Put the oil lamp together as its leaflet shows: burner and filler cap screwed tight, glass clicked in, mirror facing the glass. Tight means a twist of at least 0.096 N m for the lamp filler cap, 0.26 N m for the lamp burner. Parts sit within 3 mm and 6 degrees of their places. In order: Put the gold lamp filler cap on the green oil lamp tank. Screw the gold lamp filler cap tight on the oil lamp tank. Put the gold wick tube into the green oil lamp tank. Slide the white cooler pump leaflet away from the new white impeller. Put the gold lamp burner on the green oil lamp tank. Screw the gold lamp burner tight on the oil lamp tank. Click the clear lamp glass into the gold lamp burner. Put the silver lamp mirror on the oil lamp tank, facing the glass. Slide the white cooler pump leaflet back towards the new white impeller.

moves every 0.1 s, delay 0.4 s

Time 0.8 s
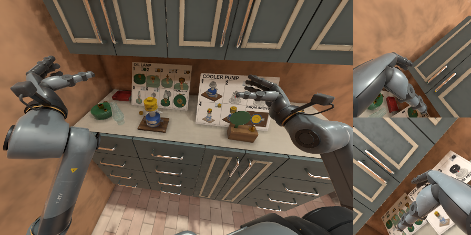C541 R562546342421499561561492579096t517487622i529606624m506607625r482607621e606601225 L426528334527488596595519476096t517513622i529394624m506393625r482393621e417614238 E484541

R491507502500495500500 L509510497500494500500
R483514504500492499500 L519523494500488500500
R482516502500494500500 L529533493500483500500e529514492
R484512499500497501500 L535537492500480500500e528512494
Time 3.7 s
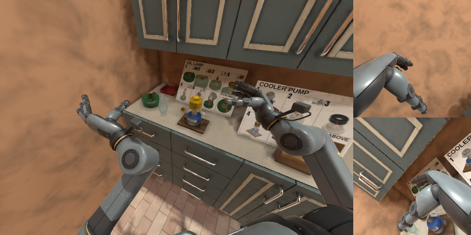C541 R553552343416499554554492584096t517487622i529606623m506607625r482607621e606601225 L446552328482488598596519520096t517513622i529394623m506393625r482393621e432620237 E484541

B500500580
B500500577
B500500573
B500500567
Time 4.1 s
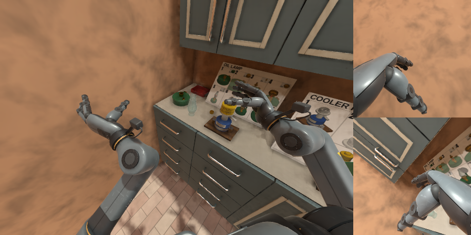C541 R553552343416499554554492584096t517487622i529606623m506607625r482607621e606601225 L446552328482488598596519520096t517513622i529394623m506393625r482393621e432620237 E484541

B500500560
B500500554
B500500546
B500500537
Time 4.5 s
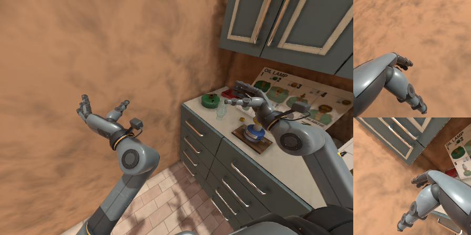C541 R553552343416499554554492584096t517487622i529606623m506607625r482607621e606601225 L446552328482488598596519520096t517513622i529394623m506393625r482393621e432620237 E484541

R501500499 L501500500 B500500529
B500500520
B500500510
R501499499 L501499500 B502500499
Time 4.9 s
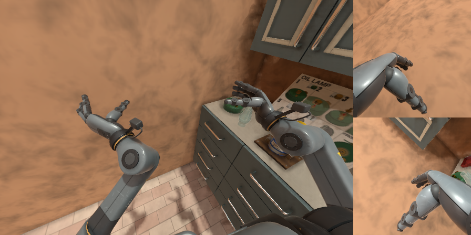C541 R553552343416499554554492584096t517487622i529606623m506607625r482607621e606601225 L446552328482488598596519520096t517513622i529394623m506393625r482393621e432620237 E484541

B508500487
R501500501 B517500472
R501502503 L501502503 B525499457
R501502503 L501502505 B533498444
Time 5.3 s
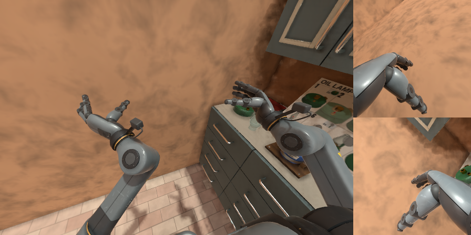C541 R554552342416499554554492584096t517487622i529606623m506607625r482607621e606601225 L446552328482488598596519520096t517513622i529394623m506393625r482393621e432620237 E484541

B539498435
B543497430
B544497427
B545497426
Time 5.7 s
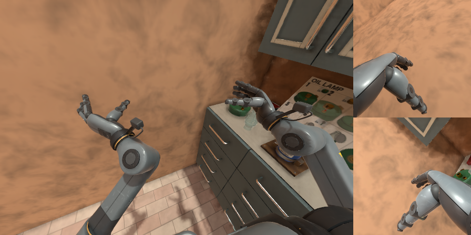C541 R554552342416499554554492584096t517487622i529606623m506607625r482607621e606601226 L446552328482488598596519520096t517513622i529394623m506393625r482393621e433620238 E484541

B544497430
R501500500 B541497434
B536498442
B528498455
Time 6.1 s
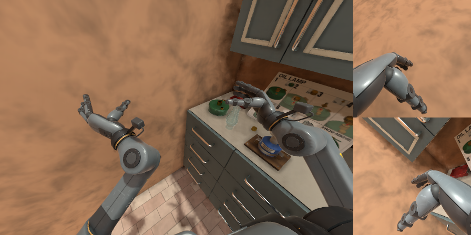C541 R554552342416499554554492584096t517487622i529606623m506607625r482607621e606601224 L446552329482488598596519520096t517513622i529394623m506393625r482393621e433620237 E484541

B521499467
R499498497 B512499481
L499499497
R498499499
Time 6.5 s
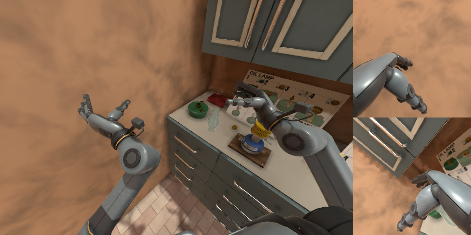C541 R554552342416499554554492584096t517487622i529606623m506607625r482607621e606601224 L446552328482488598596519520096t517513622i529394623m506393625r482393621e433619237 E484541

L499499497
hold
hold
hold
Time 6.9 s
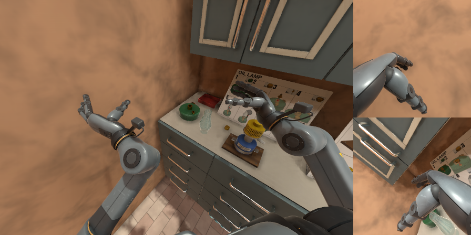C541 R554552342416499554554492584096t517487622i529606623m506607625r482607621e606601224 L446552328482488598596519520096t517513622i529394623m506393625r482393621e433619237 E484541

hold
hold
hold
Rr500495501
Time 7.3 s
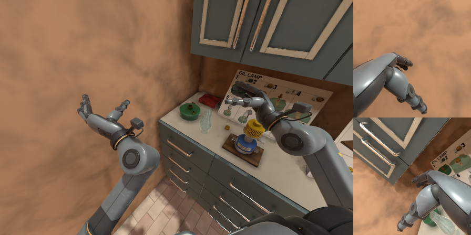C541 R554552342416499554554492584096t517487622i529606623m506607625r482607621e606601225 L446552328482488598596519520096t517513622i529394623m506393625r482393621e433620237 E484541

Rr502473499
Rr505441478
Rr504441453
Rr502464448
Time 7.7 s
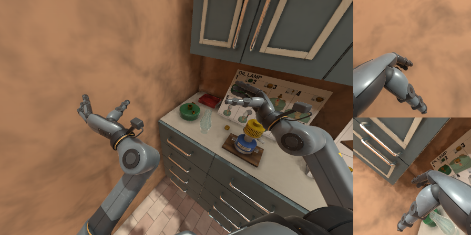C541 R554552342416499554554492584096t517487622i529606623m506607625r482607621e606601225 L446552328482488598596519520096t517513622i529394623m506393625r482393621e433620237 E484541

R499500500
Rr500499490 L499500500
Rr500500497
R499500500500499502500t500504501i500496501m500496500
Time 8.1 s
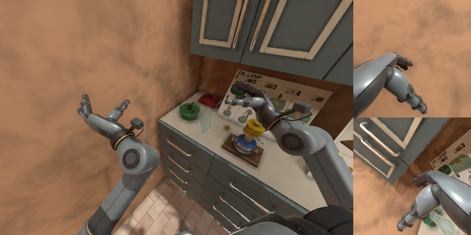C541 R554552342416499554554492584096t517487622i529606623m506607625r487543589e606601225 L446552328482488598596519520096t517513622i529394623m506393625r482393621e433620237 E484541

R498499499500497508500t500510502i499491501m500490500
R498498499500494515500t500511502i499489501m500488500
R497498499500492522500t500512501i499488500m500488500
R498498499499491526500t500511500i499488500m500488500
